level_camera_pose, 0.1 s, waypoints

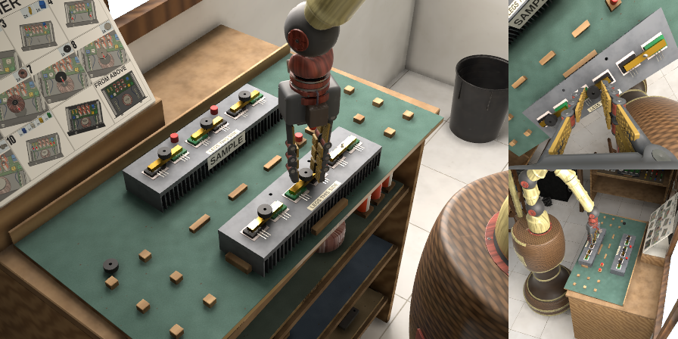R 78 787 878, 0 100 -1, 96 0 28, 31. Base. Camera 890, -1 67 74, 100 2 0
R519697469500600499596500528031 B500500500

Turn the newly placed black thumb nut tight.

R519697470500600500578500563000
